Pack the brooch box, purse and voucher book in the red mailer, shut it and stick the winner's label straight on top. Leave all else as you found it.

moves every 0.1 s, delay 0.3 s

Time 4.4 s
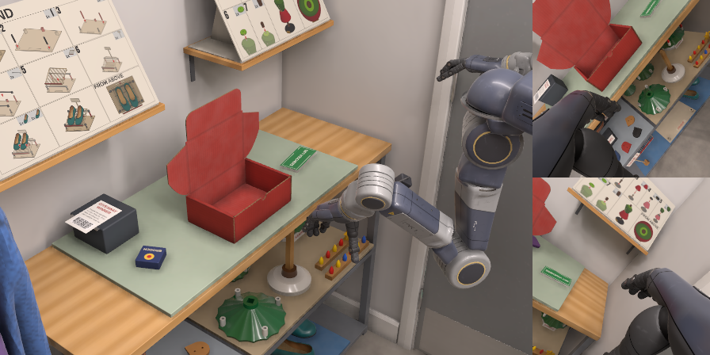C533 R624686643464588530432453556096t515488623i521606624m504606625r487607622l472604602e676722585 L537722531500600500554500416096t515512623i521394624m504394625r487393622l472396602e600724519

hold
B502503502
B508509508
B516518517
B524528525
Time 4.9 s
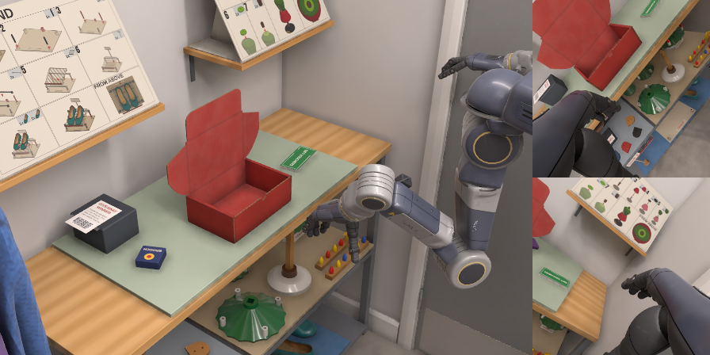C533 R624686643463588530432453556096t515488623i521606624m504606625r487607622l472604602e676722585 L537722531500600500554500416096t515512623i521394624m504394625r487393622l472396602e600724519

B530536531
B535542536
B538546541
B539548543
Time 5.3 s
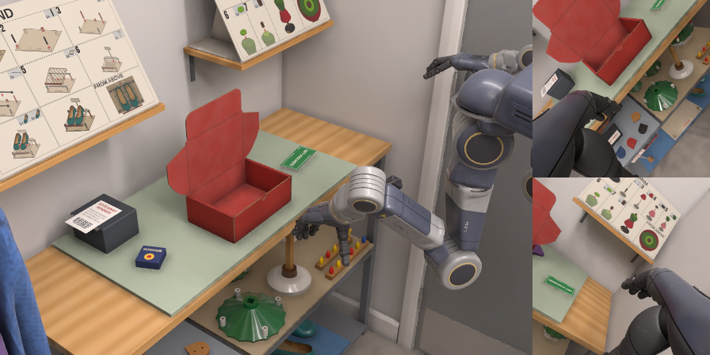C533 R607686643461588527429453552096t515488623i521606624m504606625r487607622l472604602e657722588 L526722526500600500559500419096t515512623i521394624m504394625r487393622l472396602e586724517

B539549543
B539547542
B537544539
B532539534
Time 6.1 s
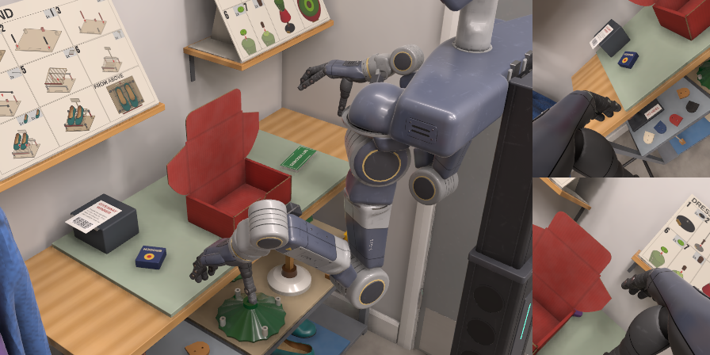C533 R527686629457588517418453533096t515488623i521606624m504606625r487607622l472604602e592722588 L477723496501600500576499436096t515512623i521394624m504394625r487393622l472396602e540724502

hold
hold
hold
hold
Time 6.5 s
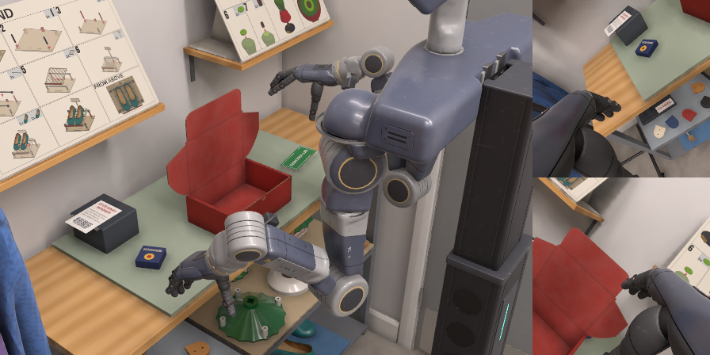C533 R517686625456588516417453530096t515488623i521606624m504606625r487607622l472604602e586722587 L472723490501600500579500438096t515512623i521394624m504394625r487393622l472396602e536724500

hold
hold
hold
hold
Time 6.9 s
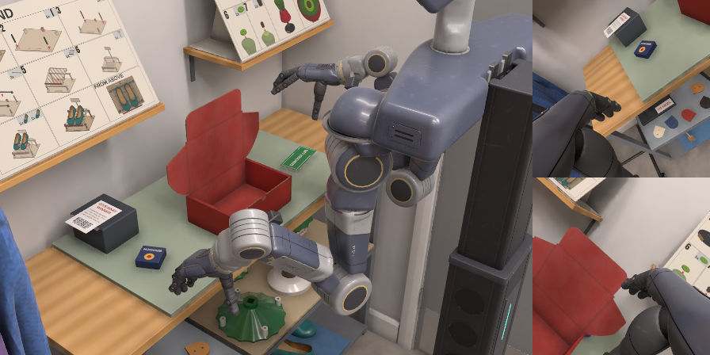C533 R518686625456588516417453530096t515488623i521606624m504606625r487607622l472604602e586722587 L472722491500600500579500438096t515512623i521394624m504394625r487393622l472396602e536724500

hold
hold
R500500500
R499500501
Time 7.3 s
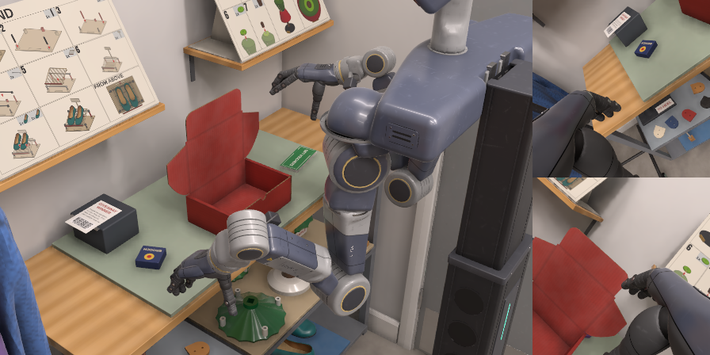C533 R518686625456588516417453530096t515488623i521606624m504606625r487607622l472604602e586722587 L472722490500600500579500438096t515512623i521394624m504394625r487393622l472396602e536724500

R497499504499500500500e497499506
R495499506499499500500e497498511
R494500509499499499500e497497513
R493501511498500499500e497497516
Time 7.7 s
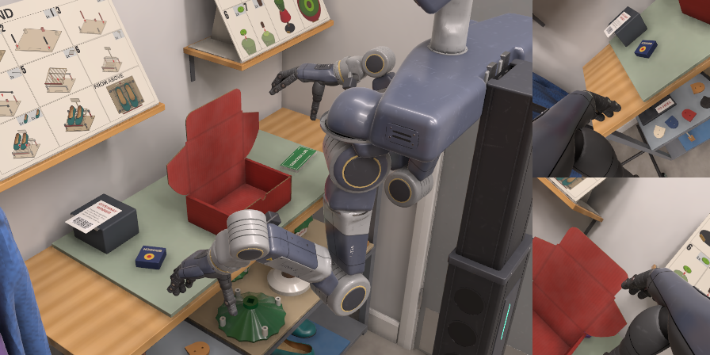C533 R517686625456588516417453530096t515488623i521606624m504606625r487607622l472604602e585722588 L472722490500600500579500438096t515512623i521394624m504394625r487393622l472396602e536724500

R492501514498500498500e498496519
R493502517499500497500e499495522
R495504520498500497500e502494524
R497507523498501496500e506494526
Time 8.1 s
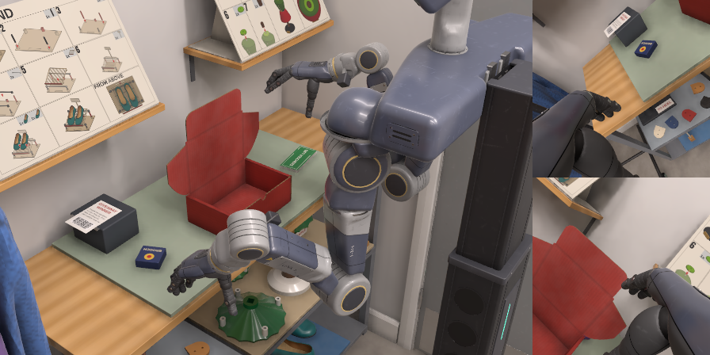C533 R513686630457589513416455530096t515488623i521606624m504606625r487607622l472604602e584720595 L472722490500600500579500438096t515512623i521394624m504394625r487393622l472396602e536724500

R499510526498501494500e509493528
R503512529498502493500e512492529
R508515530498503492500e516491528
R512518531497504491500e520490526
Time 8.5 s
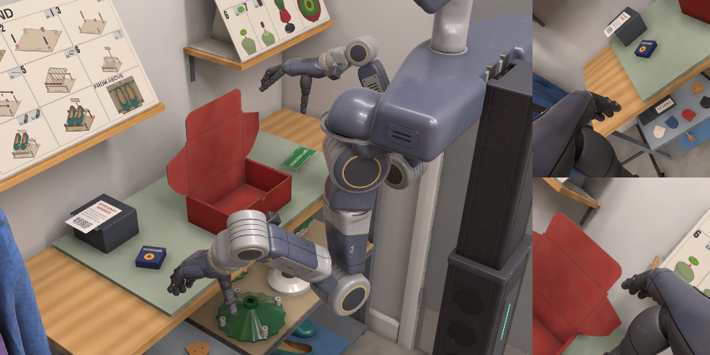C533 R511689639463592511413462532096t515488623i521606624m504606625r487607622l472604602e586717607 L472722490500600500579500438096t515512623i521394624m504394625r487393622l472396602e536724500

R516520532497505490500e522490524
R520521531497506490500e523490522
R523522529496506490500e524491518
R525521526496506491500e523491515
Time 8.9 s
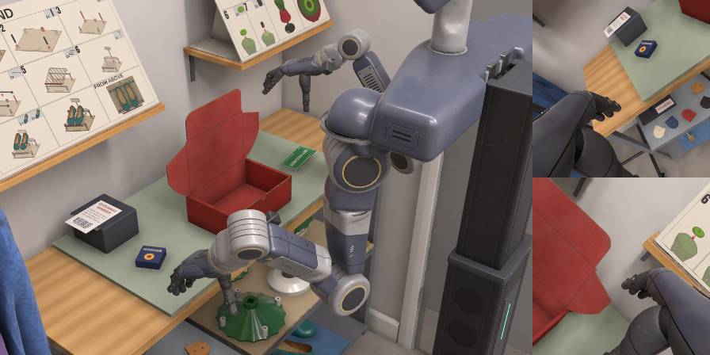C533 R515697653477597508411476538096t515488623i521606624m504606625r487607622l472604602e594713618 L472722490500600500579500438096t515512623i521394624m504394625r487393622l472396602e536724500

R524519522497506492500e521492512
R522517518497505493500e518493509
R519513514497505494500e515494506
R514509509498504496500e511496504
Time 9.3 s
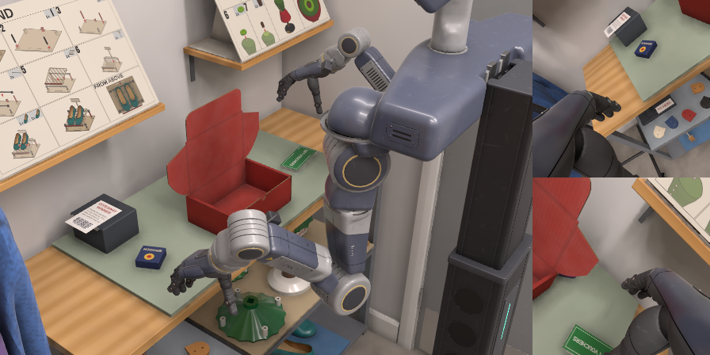C533 R526707665492600504412491547096t515488623i521606624m504606625r487607622l472604602e605709625 L472722491500600500579500438096t515512623i521394624m504394625r487393622l472396602e536724500

R509505505e506498502
hold
hold
hold
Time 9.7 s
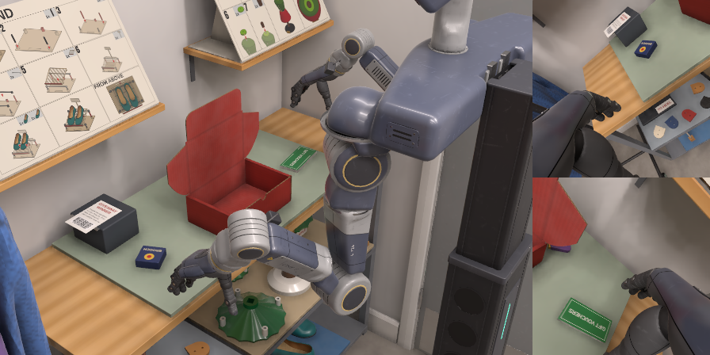C533 R533713671500600500415500553096t515488623i521606624m504606625r487607622l472604602e610707627 L472722491500600500579500438096t515512623i521394624m504394625r487393622l472396602e536724500

hold
hold
R501499498
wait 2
R501499499
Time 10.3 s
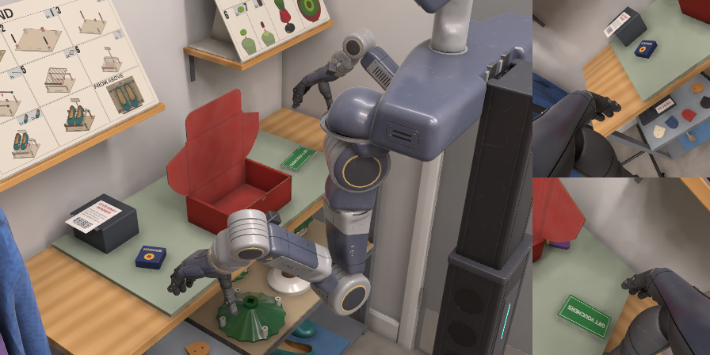C533 R534713671500600500415500553096t515488623i521606624m504606625r487607622l472604602e610708627 L472722491500600500579500438096t515512623i521394624m504394625r487393622l472396602e536724500

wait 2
R501503499e499503502 L501504499e500504500
R500510499e499510502 L501511499e500511500
R500518499e499517501 L500518499e500518500
R501523499e499521499 L500523500e503520500
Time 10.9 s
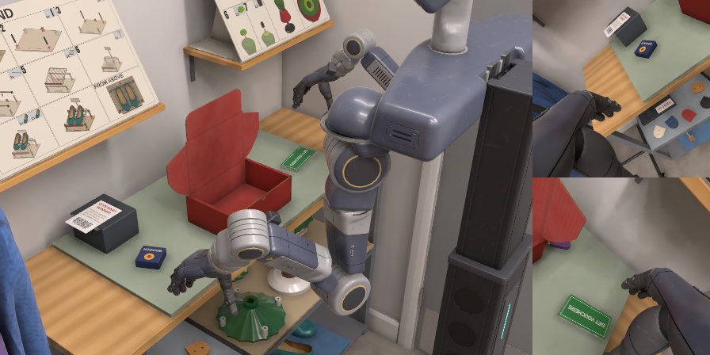C533 R534713671500600500415500553096t515488623i521606624m504606625r487607622l472604602e610708627 L472722491500600500579500438096t515512623i521394624m504394625r487393622l472396602e536725500

R501526499e500523497 L501526500e506521500
R501522499500500500500e499521500 L501522499e502521500
R501520500e499520501 L501520499e499521500
R500519500e499520501 L500520499e499521500
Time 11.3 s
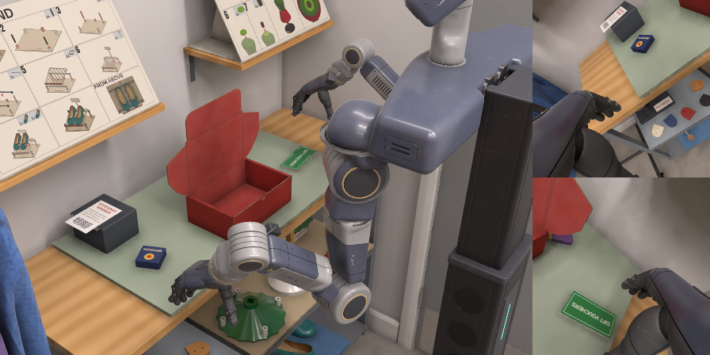C533 R534723671500600500415500553096t515488623i521606624m504606625r487607622l472604602e610717626 L472733491500600500579500438096t515512623i521394624m504394625r487393622l472396602e538733500

R500519499e499520501 L500520499e499520500
R501519499e500519501 L501519499e499520500
R501518499e500519501 L501519499e499520500
R501515499e499518503 L501515499e495520500
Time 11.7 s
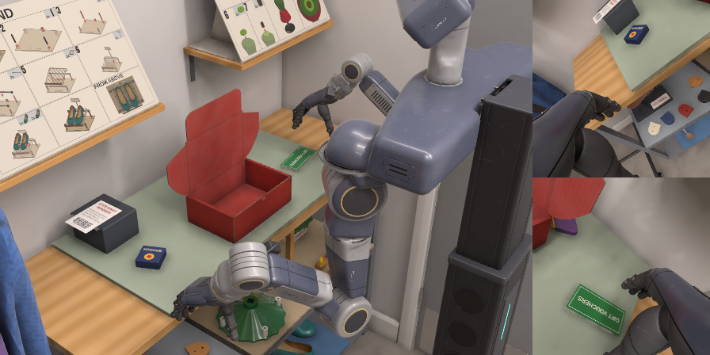C533 R534732671500600500415500553096t515488623i521606624m504606625r487607622l472604602e610727626 L472741491500600500579500438096t515512623i521394624m504394625r487393622l472396602e538742500

R501508499e499512504 L501508500e493515499
L500502500
L500500499
hold
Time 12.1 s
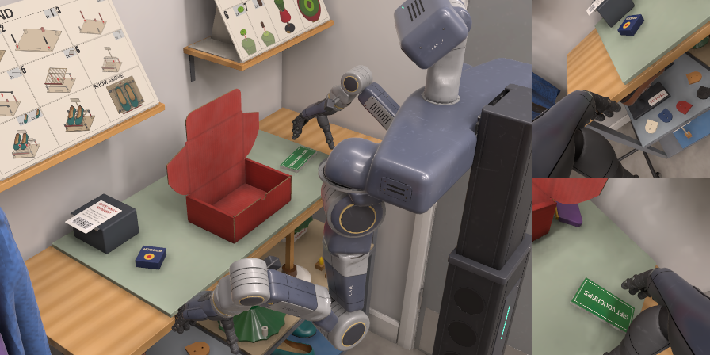C533 R534739671500600500415500553096t515488623i521606624m504606625r487607622l472604602e610734627 L472749491500600500579500438096t515512623i521394624m504394625r487393622l472396602e536751500

hold
hold
R496502502t500508501i500492501m500492500r500492500l500494503
R492503504500499500500t500503501i500498501m500499500r500494500l500496502
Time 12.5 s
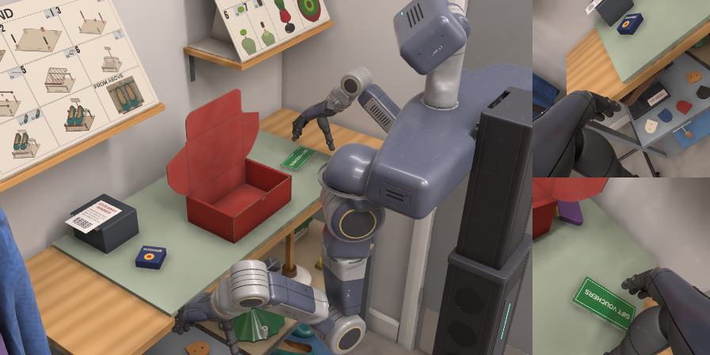C533 R534739671500600500415500553096t515488623i521606624m504606625r487607622l472604602e610734627 L472749491500600500579500438096t515512623i521394624m504394625r487393622l472396602e536751500

R489504507t500509502i500495501m500496500r500493500l500495503
R488504508500499500500t500505500i500495500m500495500r500496500l500499501
R486505508500498500500i500497500m500495500r500496500
R486506508t500502499i500497499m500492500r500495500l501496502
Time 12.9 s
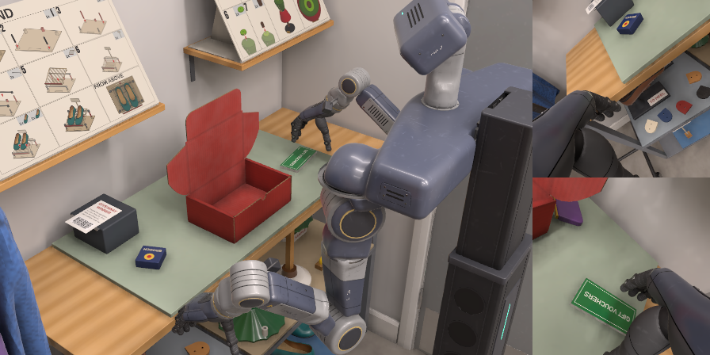C533 R532740672500600500415500552095t515492624i521602625m504603625r488601622l472600605e608733628 L472749491500600500579500438096t515512623i521394624m504394625r487393622l472396602e536751500

R489508507501499500500t500504500m500495500r500495500
R492513505t500505500i500496500m500495500r500495500l500496502
R495517502i500496500m500496500l500496502
R498519501i500496500l500497501
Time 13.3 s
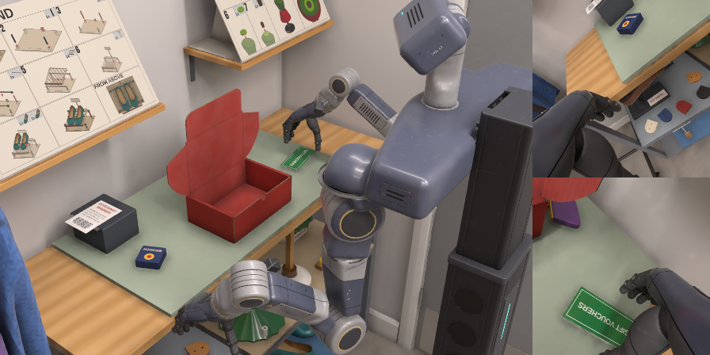C533 R525743676500600500414501550083t515499624i521596626m504595625r488595622l472597606e605731631 L472749491500600500579500438096t515512623i521394624m504394625r487393622l472396602e536751500

R500518500t500502500i500499500m500499500
R501516499t500508500i500498500m500498500
R501512499t499500500m500499500
R501508500t500498500l500499500
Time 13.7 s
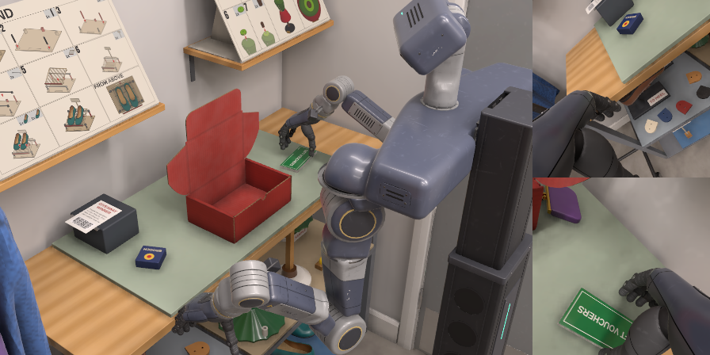C533 R523751678501600500413500550073t515503624i521592626m504591625r488591622l473592608e605734628 L472749491500600500579500438096t515512623i521394624m504394625r487393622l472396602e536751500

R501504500m500501500l500501500
Rl500501500
hold
Rt500504500i500497500m500496500r500496500l500495501
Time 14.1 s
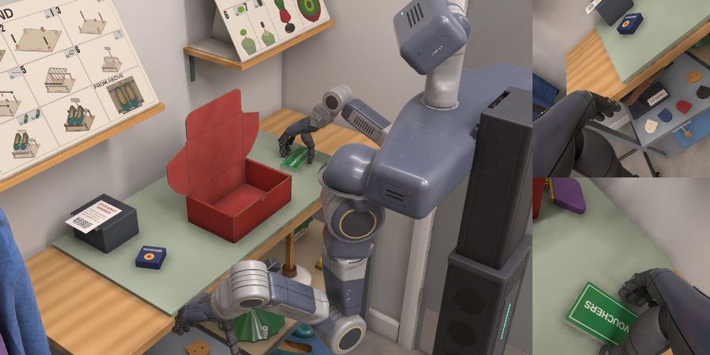C533 R523755678500600500413500550071t515504624i521590626m504589625r488591622l473591608e605735626 L472749491500600500579500438096t515512623i521394624m504394625r487393622l472396602e536751500

Ri500496500m500495500r500495500l500496501
Rt500505500i500496500r500495500l500495501
Rt500505500i500496500m500495500r500495500l500494500
Rt500505500i500496500m500495500r500495500
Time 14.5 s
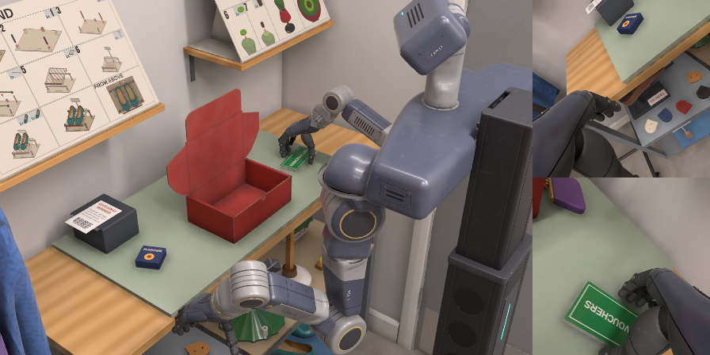C533 R523755678500600501413500550069t515505624i521589626m504588625r488588622l472589609e605735626 L472749490500600500579500438096t515512623i521394624m504394625r487393622l472396602e536751500

Rt500505500i500495500m500495500r500495500l500495500
R501501499t500505500m500495500r500495500l500495500
Rt500505500i500495500m500495500r500495500l500494500
Rt500505500i500495500m500495500r500495500l500495500
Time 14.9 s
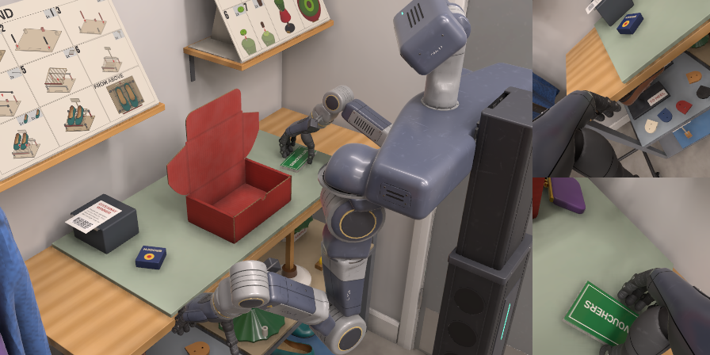C533 R523755678500600501413500550062t515508624i521586625m504583625r488582622l472582609e605735626 L472749490500600500579500438096t515512623i521394624m504394625r487393622l472396602e536751500

Rt500501500m500495500r499500500l500495500
Ri500495500m499500500r500501500l500495500
Ri500495500l500495500
Rt500501500i500495500m500501500l500495500
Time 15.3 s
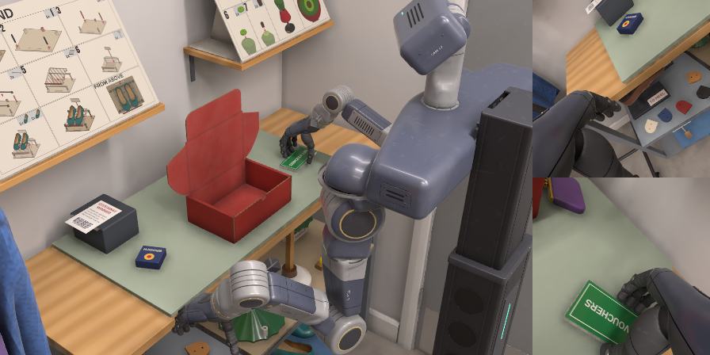C533 R523755678500600501413500550058t515509624i521583625m504579625r487578622l472576609e605735626 L472749491500600500579500438096t515512623i521394624m504394625r487393622l472396602e536751500

Rl500495500
Ri500495500l500495500
Rl500495500
Ri500495500l500495500
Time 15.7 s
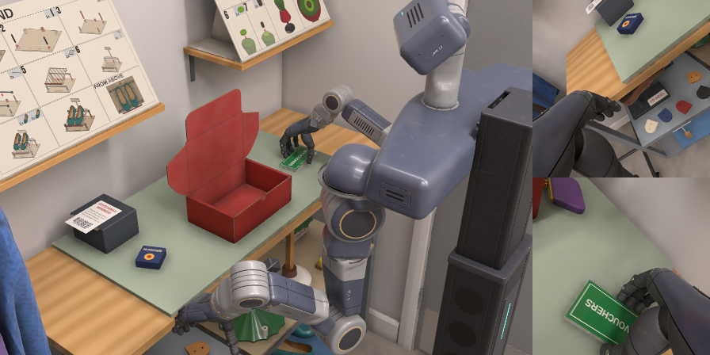C533 R523755678500600501413499550057t515509624i521581626m504580625r488580622l472569609e605735626 L472749491500600500579500438096t515512623i521394624m504394625r487393622l472396602e536751500

Rl500495500
Rl500495500
Rl500495500
Rt500506500i500498500m500499500r500499500l500516500
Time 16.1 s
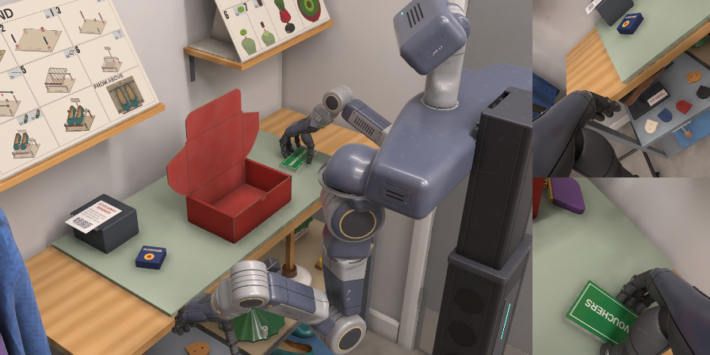C533 R523755678500600501413499550057t515509624i521581626m504580625r488580622l472562609e605735626 L472749491500600500579500438096t515512623i521394624m504394625r487393622l472396602e536751500

Rt500512499i500495499m500497499
Rt501517499i500492499m500496499r500498500
Ri500491499m500495499
Rt500516498i500490499m500494499r500497500l501499500
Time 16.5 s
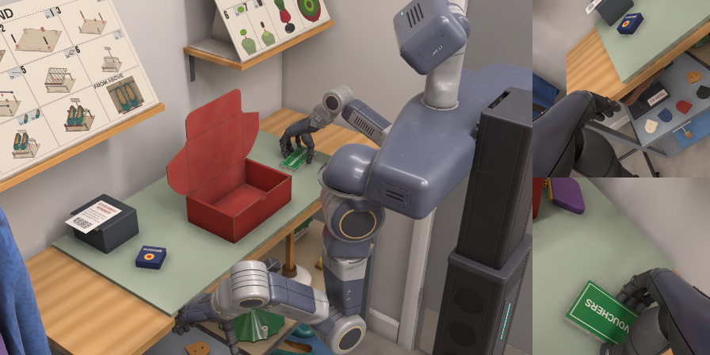C533 R523755678500600501413499550055t515510624i521581626m504580625r488580622l472573610e605735626 L472749490500600500579500438096t515512623i521394624m504394625r487393622l472396602e536751500

hold
R501500499
hold
R501499499
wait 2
R501493499 L494499511500498500500t500496501i500504501m500504500r500504500l500503502
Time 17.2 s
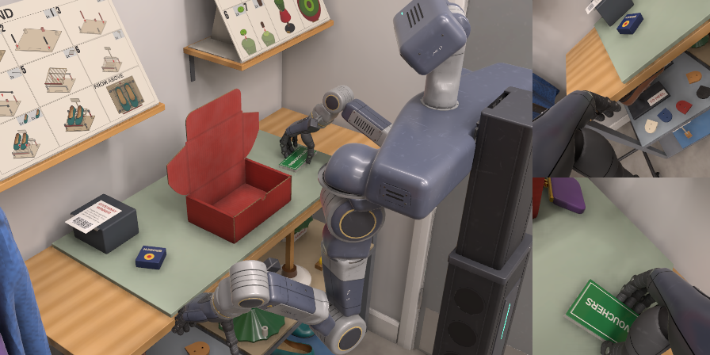C533 R523755678500600500413500550053t515511624i521580625m504580625r487579622l473575609e605735626 L472749491500600500579500438096t515512623i521394624m504394625r487393622l472396602e536751500

R500486499 L486498524500495500500t500491501i500509501m500506500r500507500l500505503
R499480497 L480496536500493500500t500495501i500502500m500502500
R497476492e498491510 L476495542500492501500t500496500i500503500m500503500r500502500l500502501
R492472482500502500500e496492510 L474495545500491501500t500497500i500503500m500505500r500505500l500503502
R488472472500503500500 L474496545501491500500m500505500
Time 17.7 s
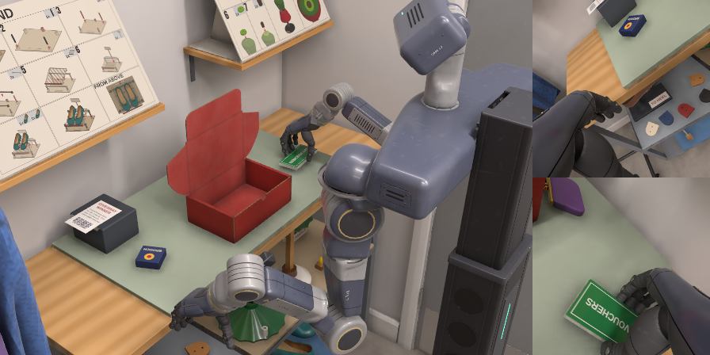C533 R523751678500600500413500550053t515511624i521580625m504579625r487579622l473575609e604734628 L468748498501600500582499443091t515506624i521401626m504398625r488398622l472399604e536751499

R485473464500503500500 L474496545501491501500t500499500i500501500m500501500l500502501
R483474461500503500500 L473495545500491501500t500493501i500503501m500501500
R482476459500503500500 L474495545500491500500t500499500i500501500m500502500
R481479458499503500500 L474495545501491500500
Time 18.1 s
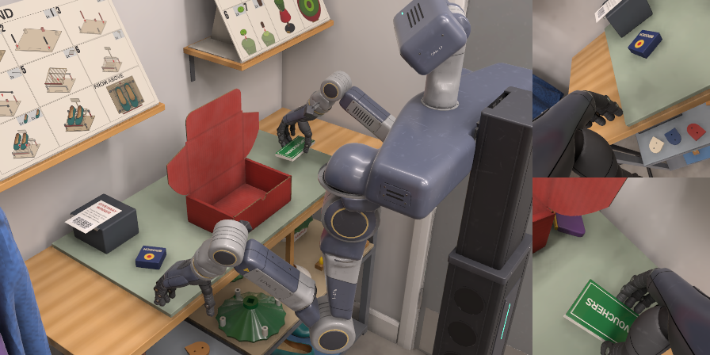C533 R519740669500600500415500553053t515511624i521579625m504579625r487579622l473575609e601731631 L456747518501600500589499454084t515502624i521404625m504402625r488404622l472403606e529750501

R479483458499503500500e475490505 L474495545501491501500
R476486459500502500500e473489504 L474495545500491501500t500502500
R473491460500502500500e470490500 L475495545500492501500
R472495460e468490497 L476495543501492501500
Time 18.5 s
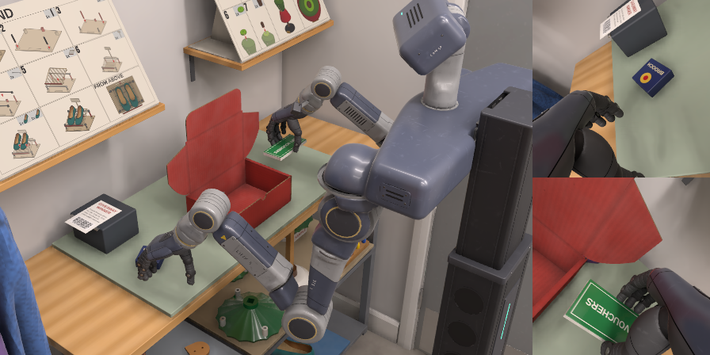C533 R510730650500600500418500557053t515511624i521579625m504579625r487579622l473575609e591728633 L444745539501600500594499467081t515500625i521405625m504404625r488404622l472403606e517747509

R471496460500501500500 L481496534501493501500
R471496460500501500500 L486497524500495501500
R472495461500501500500 L493498512
R473495463500501501500 L499499503501499500500
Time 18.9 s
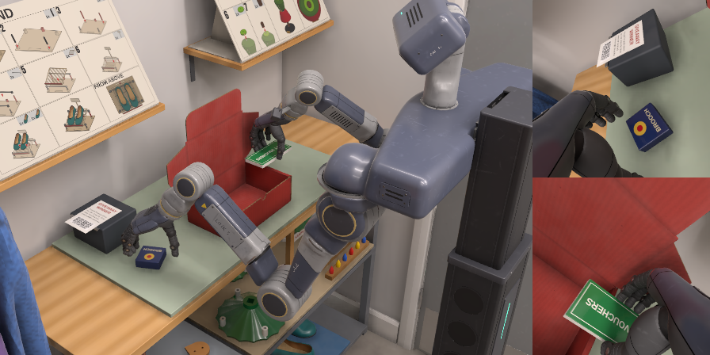C533 R498727633500600500419500559053t515511624i521579625m504579625r487579622l473575609e577723632 L433743558500600500598500479082t515502625i521405625m504404625r488404622l472403606e507740519

R478496469500501501500
R484498477
R492499489 L501499500
R499499497
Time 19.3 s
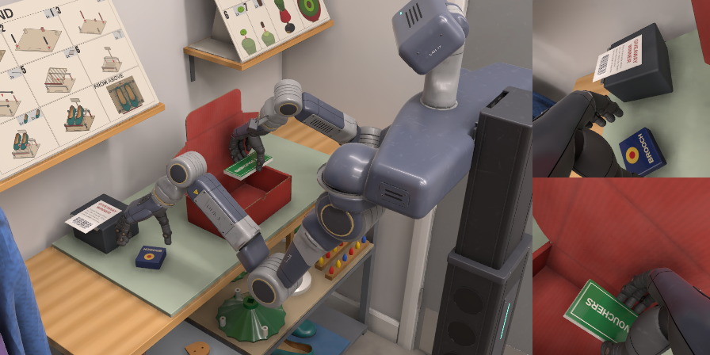C533 R484725615500600500420500561053t515511624i521579625m504579625r487579622l473575609e563719627 L430742563500600500599500483082t515502625i521405625m504404625r488404622l472403606e505739521

hold
hold
hold
hold
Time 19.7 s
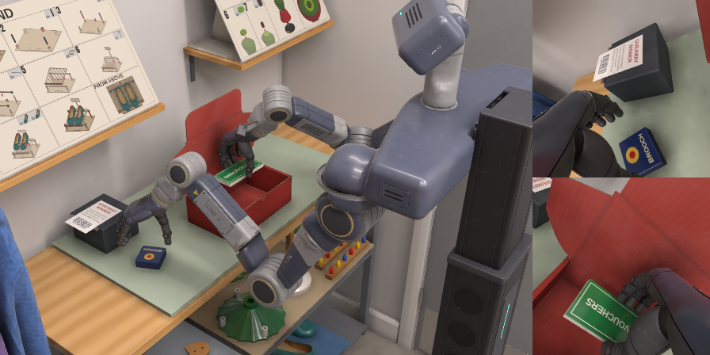C533 R482725612500600500421500561053t515511624i521579625m504579625r487579622l473575609e561718625 L430742563500600500598500483082t515502625i521405625m504404625r488404622l472403606e505739521

R501499501 L501499499
Re500497503
hold
L501499499
hold
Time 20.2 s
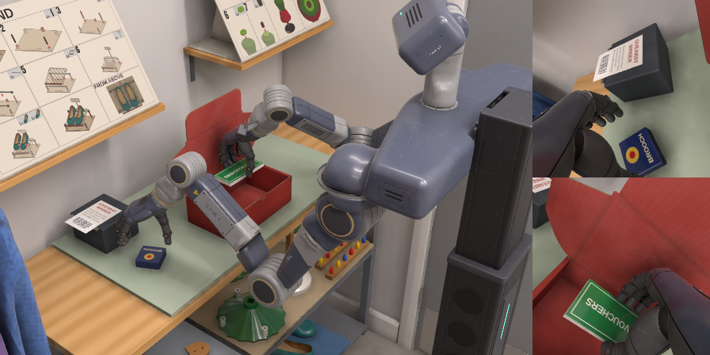C533 R482725612500600500420500561053t515511624i521579625m504579625r487579622l473575609e561718626 L430742563500600500598500483082t515502625i521405625m504404625r488404622l472403606e505739521

Rt499516498r501497499
R501504500 L502503500t500496500i500505500m500505500r500505500l501504502
R501513500500501499500 L502509499
R501521500 L503515499t500496500
R500528500 L503519499500501500500m500501500
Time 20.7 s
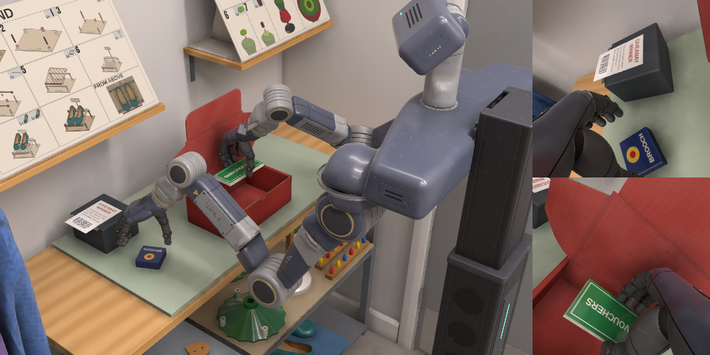C533 R482725612500600500420500561053t515511624i521579625m504579625r488579622l473575609e561718626 L430742563500600500598500483082t515502625i521405625m504404625r488404622l472404606e505739520

R501532501 L502518500t500493500i500504500m500502500
R501534501 L501516499t500499500i500501500m500501500
R501532500e513513496 L501513499i500499500
R501529499e512510497 L501509500
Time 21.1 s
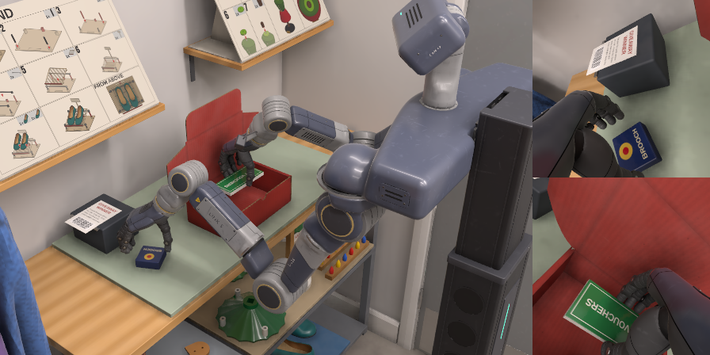C533 R482736613501600500421501561053t515511624i521579625m504579625r488579621l473575609e566724624 L431750563500600500598500482073t515497625i521410625m504409625r488409622l473407608e509742518

R501523500 L501505500t500497500i500505500m500505500r500505500l500508501
R501517499 Li500505500
R501512499 Li500505500m500505500r500505500l500507501
R501508500 Lt500497500i500505500m500505500r500505500l500505500
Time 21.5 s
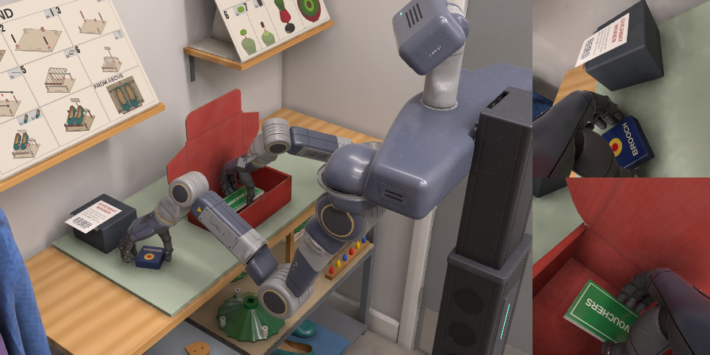C533 R482750613501600500421501561053t515511624i521579625m504579625r488579621l473575609e571729622 L431755563500600500598500482071t515496625i521410625m504410625r488409622l473408608e511743516

R501504500t500508500i500496500m500497500r500499500 Lt500497500i500505500m500505500r500505500l500505500
Rt500501500i500501500m500500501r500500501 Lt500497500i500505500m500505500r500505500l500504500
Rt500499500i500502500m500502500r500502500l500502500 Lt500497500i500505500m500505500r500505500l500505500
Rt500498500i500503500m500503500r500503500l500503500 Lt500501500i500501500m500505500r500505500l500505500
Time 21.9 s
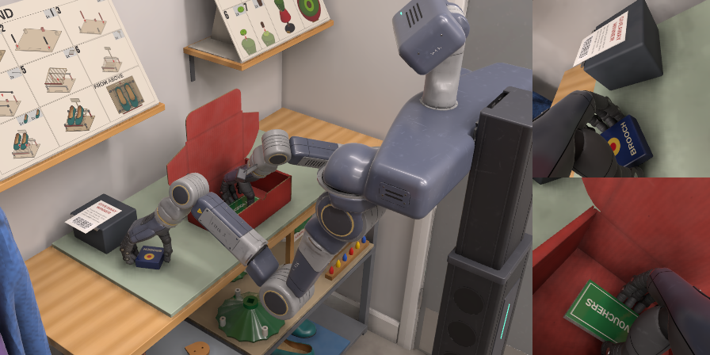C533 R482754613501600500421500561053t515511624i521579625m504579625r488579621l473575609e572731621 L431755562500600500598500482060t515492625i521417625m504417625r488416622l473418609e511743516

Rt500497500i500504500m500505500r500504499l500505500 Lt500499500i500501500m499500500r500506500l500502500
Rt500493500i500509500m500509500r500509500l500511500 Lt500492500i500503500m500500499r500504500
Rt500494500i500511500m500511500r500509500l500512499 Lt500485499i500506499m500501499r500501500
Rt500496500i500511500m500511500 Lt500484498i500507499m500503499r500502500
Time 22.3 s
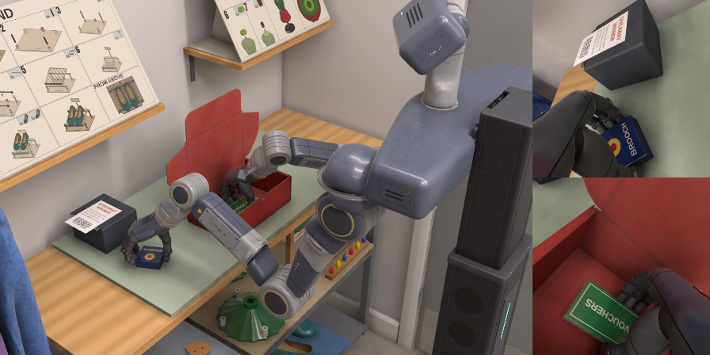C533 R482754613500600500421500561059t515508624i521581625m504582625r488582621l473578609e572731621 L431755562500600500598500482056t515492625i521421625m504421626r488422622l473424609e511743516

Rt500499500i500507500m500508500 Lt500484499i500508499m500505500l500501500
Ri500501500 Li500510499r500504499l500502500
Rt500501500i500497500 Lt500486499
Ri500496500 Lt500485498i500509499
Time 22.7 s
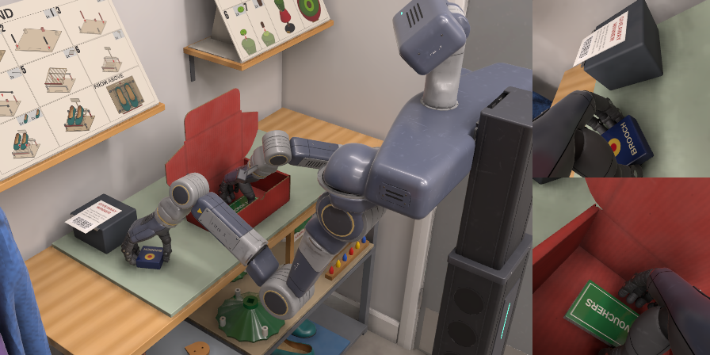C533 R482755613500600500421500561074t515503624i521593625m504591625r488590622l473590609e572731621 L431755562500600500598500482053t516489624i521421625m504421625r487422622l473423609e511743516

Rm500501501
hold
Rm500500501
Rm500499501
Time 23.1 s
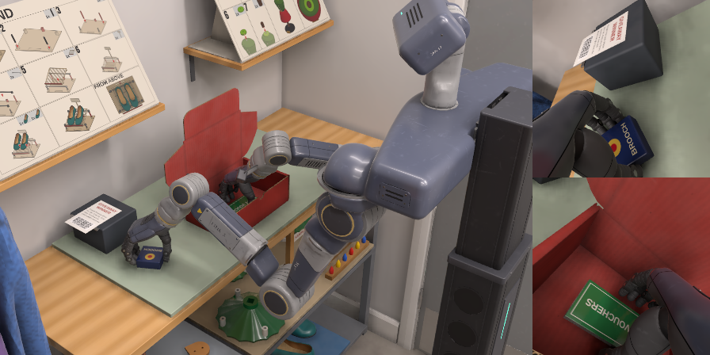C533 R482755613501600500421500561074t515503624i521591625m504594625r488591622l473590608e572731621 L431755562500600500598500482053t516490625i521422625m504422625r487423621l473425609e511743516

R501495500 L501496500
R501485500m500498500 L501491500
R501471500m500498500 L502484500
R502462499 L505479502500501501500
R502458499m500499500e484481509 L512476506500503501500
